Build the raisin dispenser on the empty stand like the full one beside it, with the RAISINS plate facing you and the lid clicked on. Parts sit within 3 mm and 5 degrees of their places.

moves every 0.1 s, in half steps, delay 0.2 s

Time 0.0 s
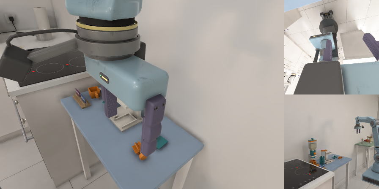C533 R488540292500600500564500423072e409502274

hold
B505500500
B518500500
B533500500
B543500500
B542499500
B532499500
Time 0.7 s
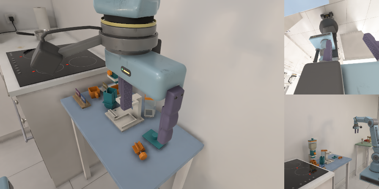C533 R495540298500600500564500423072e415502279

B515501500
hold
hold
hold
hold
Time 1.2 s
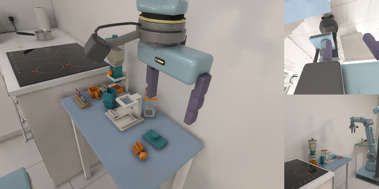C533 R504540305500600500564500423072e425502288

hold
hold
hold
R489516528
R476532560
R465544585
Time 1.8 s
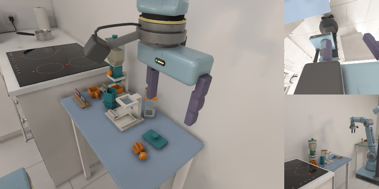C533 R504541306500600500564500423072e425502288

R462548591
R461550597
R461550600
R461550597
R459552598
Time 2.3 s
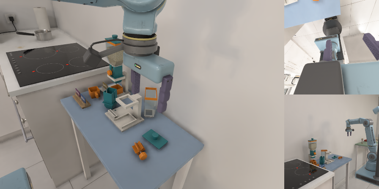C533 R495552327500600500564500423072e423502291

R459552598
R458554599500498500500
R459554598500490500500
R458554596500482500500
R460552595500478500500
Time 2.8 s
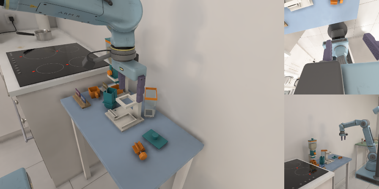C533 R484568357500600500565500424072e425505304

R458552596503476501500
R459552598503478501500
R459552598500480500500
R459552598500480500500
R461550597500482500500
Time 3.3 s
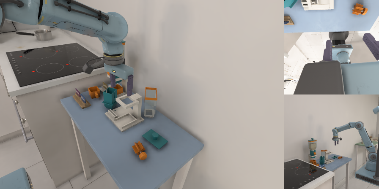C533 R474581381500600500578500438072e427510317

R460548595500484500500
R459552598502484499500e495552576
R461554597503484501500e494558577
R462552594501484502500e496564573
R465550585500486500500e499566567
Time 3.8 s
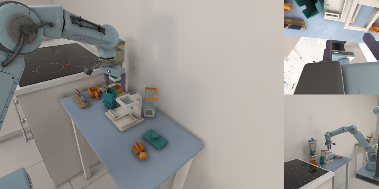C533 R462596411500600500588500453072e428526342

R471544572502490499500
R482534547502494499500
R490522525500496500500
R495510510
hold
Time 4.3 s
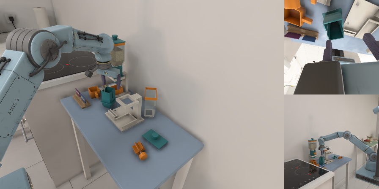C533 R455608429500600500593500463072e427540355

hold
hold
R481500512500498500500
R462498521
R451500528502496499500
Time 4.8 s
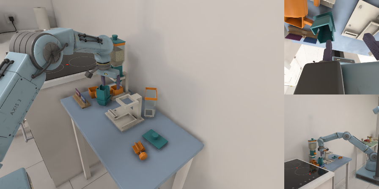C533 R454609430500600500593500463072e427541355

R455502526
R468514517500498500500
R484530508
R498544501
R504550500
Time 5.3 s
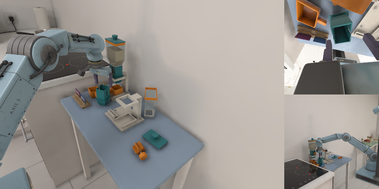C533 R443611436501600500594499466072e422544359

R508544497
R508528497
R504512500
hold
hold
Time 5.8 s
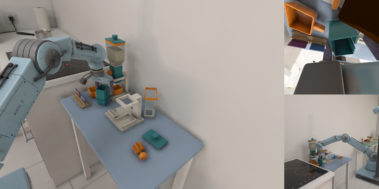C533 R445621436500600500594500466072e423547361

hold
R500500500500500500460
R500500500500500500460
R500500500500500500460
R500500500500500500460
R499500498500500500460
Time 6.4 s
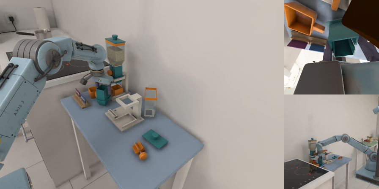C533 R445621436500600500594500466052e424547361

R499500498500500500490
R500488500500498500490
R502466499500496500490
R513440490500486500500
R527418479500470500500
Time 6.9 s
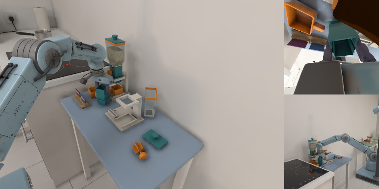C533 R445618436500600500594500467048e423546360

R540410466500456500500
R545412455500446500500
R549416446500442500500
R550422441500442500500
R551430433500446500500
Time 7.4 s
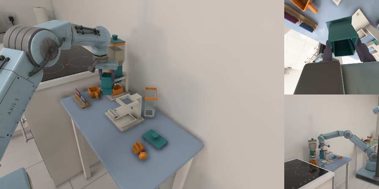C533 R454597427500600500600500503048e428536352

R555440429500450500500
R564456421500454500500
R569478417500462500500
R566496424500468500500
R559510435500474500500
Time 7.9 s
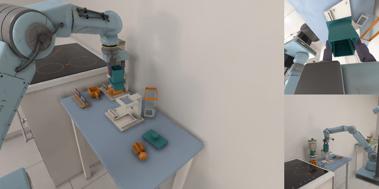C533 R469582408500600501588499548048e435523335

R543520455500482500500
R526522474499488498500
R512514488499494498500
hold
R500500500
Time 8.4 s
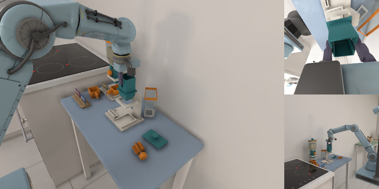C533 R481585394500600500577499564048e441519325

hold
hold
R500504500
R501510502
R501522502
R500532500
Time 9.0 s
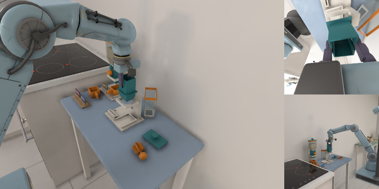C533 R481586394501600500577499564048e441519325

R500540500
R500542500
R500532500
R500522500
R500510500
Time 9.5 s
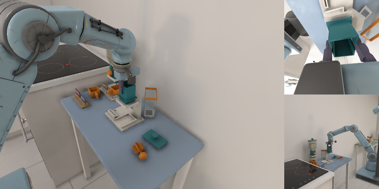C533 R481595395501600500577499564048e442521327

hold
hold
R500502500498500501516
hold
R500502500500500500500
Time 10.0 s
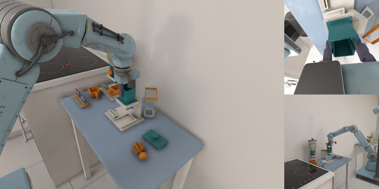C533 R481598395500600500577500564048e443521327

hold
hold
hold
R499488498
R498466497
R496452498
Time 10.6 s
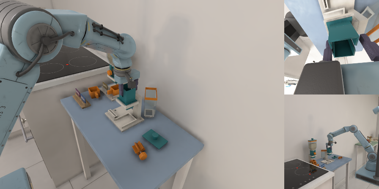C533 R481598394500600500577500564064e443521327

R493454500
R480466510
R459476525499500498500
R436492542
R420510554497500499500
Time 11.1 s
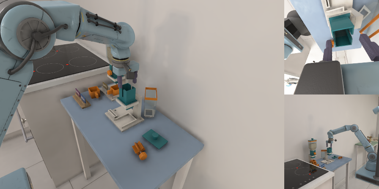C533 R479588395500600500577500564064e440519325

R413526561497500499500
R411540562
R415546560499500498500
R418550558
R415552557496500498500
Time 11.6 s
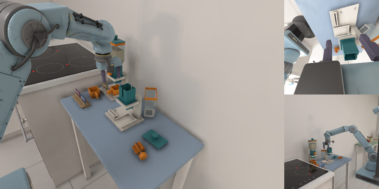C533 R456593411501600498577500564064e432524337

R415550557496500498500
R415548557496500498500
R415548557497500495500
R415546557497500495500
R414546558495500496500
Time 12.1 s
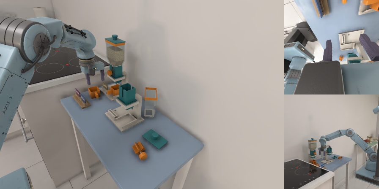C533 R435605425503600495577501564064e424533350

R422544553495500496500
R433542544495500496500
R452534532495498496500
R472528520
R488516507499500498500
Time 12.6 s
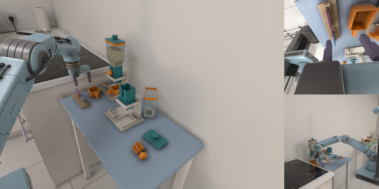C533 R414617440508599491577500564064e411551365

R497506502
hold
hold
hold
R500500500500500500460
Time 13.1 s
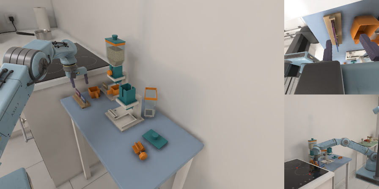C533 R410621443509599489577500564064e408556368

hold
hold
hold
hold
hold
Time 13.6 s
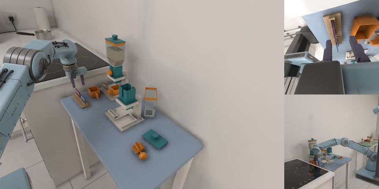C533 R410621443509599489577500564027e408556368

R502508499
R503524498
R505536497
R506542499
R507536500
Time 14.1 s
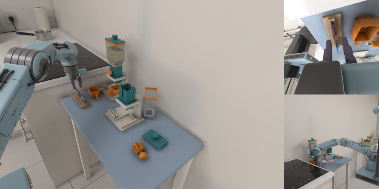C533 R410624442510599489577500564024e408557368

R507526503
R504514502
R503506501
hold
hold
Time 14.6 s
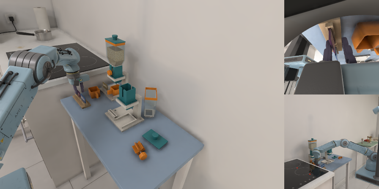C533 R412632443509599489577500564024e409560370

hold
R500500500500500500476
hold
hold
hold
hold
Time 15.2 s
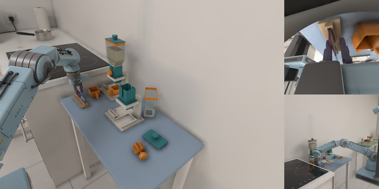C533 R412631443509599489577500564013e410560370

hold
R500490500
R500472500
R509458499
R524456497
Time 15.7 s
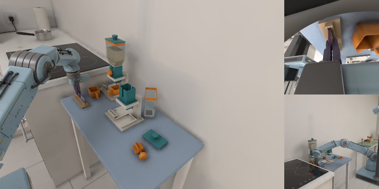C533 R412631443509599489577500564003e410559369

R549460488
R579462475497500499500
R594472458496500498500
R597488444
R594500432498500497500
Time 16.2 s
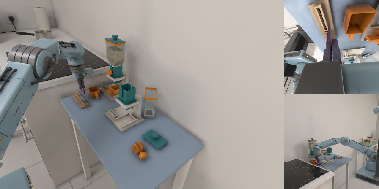C533 R425619439510599488577500564003e417550364

R593508426
R589512426496500498500e537458461
R590514425495500496500
R586514430495500496500
R576514441496502498500
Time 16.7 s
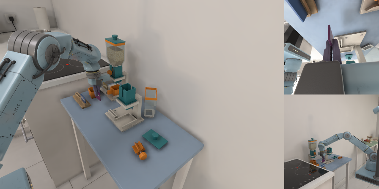C533 R450620419512598486577500564003e429538353

R558516457498502497500
R534516474
R514512489
hold
R500502500
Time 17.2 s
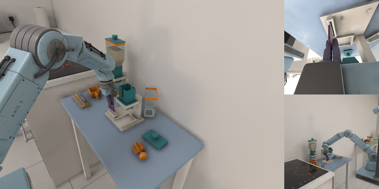C533 R466624407514598483577499563003e435535348

hold
hold
R501508502497498499500
R503516501
R503518501
R500512500
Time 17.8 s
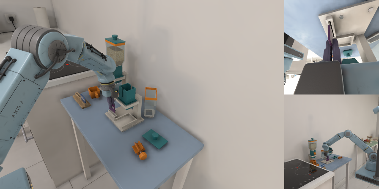C533 R466626407515597483577500564003e435536349

R498508501
R498506504
R500508500506500506500
R501512497512500512500
R502514496510500508500
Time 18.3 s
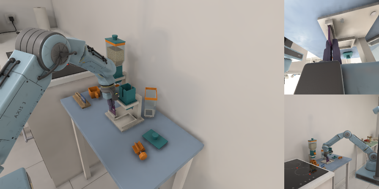C533 R466629407515597483577500564003e436537350

R502516499505500504500
R500510500
hold
hold
R500502500500500500540
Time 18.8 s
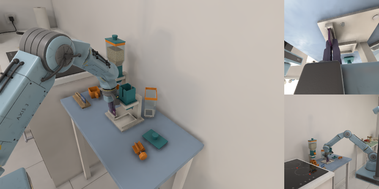C533 R467632407509599489577500564003e439537348

R500502500500500500540
R500502500500500500540
R500500500500500500534
hold
hold
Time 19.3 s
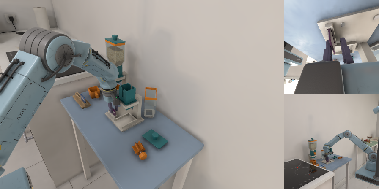C533 R467632407509599489577500564034e439537348

R500496500
R496476500
R490456499
R483450496
R477452489
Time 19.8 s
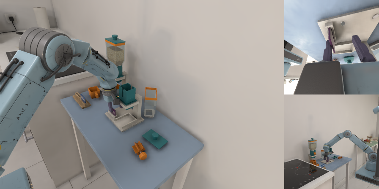C533 R466630407509599489577500564048e439536348

R458456467500502500500
R444460443
R447472429501504502500
R463484424502506503500
R489494422505510504500
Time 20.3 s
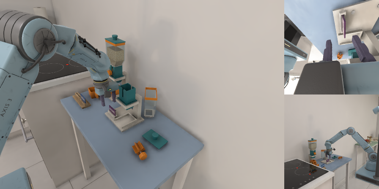C533 R457618400509599489577500563048e432525339

R515500422505512504500
R548508421506514506500
R568512420508514505500
R581512422507514503500
R585512429505512504500
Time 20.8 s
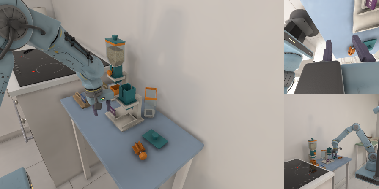C533 R457617379505600493583500556048e432515324

R590510433505510504500
R593508430504508502500
R592506432503506501500
R593506433503504501500
R583512440
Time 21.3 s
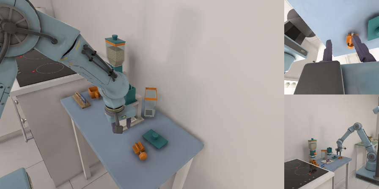C533 R483620357501600498589500546048e445514311

R565518453500502500500
R541520472
R521518485e513510506
R506512494
R500504500
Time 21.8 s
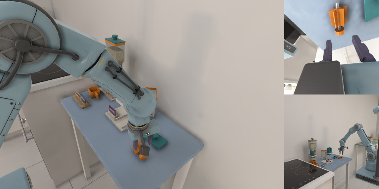C533 R499623344501600499590500544048e453517307

hold
hold
R500520500
R501542502503500501500
R504556502
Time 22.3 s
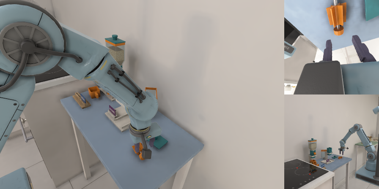C533 R500625344501600499590500544048e454517308

R506554501
R507544503
R505530504
R504514502
hold
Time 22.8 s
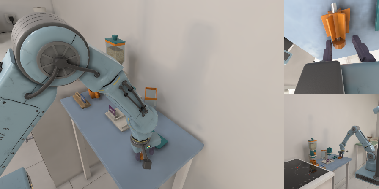C533 R502639344500600500590500544048e462524313

hold
hold
R500500500500500500460
R500500500500500500460
R500500500500500500460
R500500500500500500463
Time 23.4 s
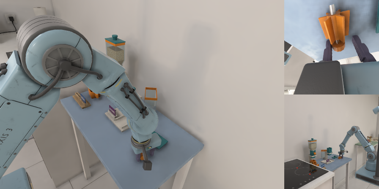C533 R502639344501600500590499544042e462525313

hold
hold
R500496500500502500500
R499476503500504500500
R496452509500510500500
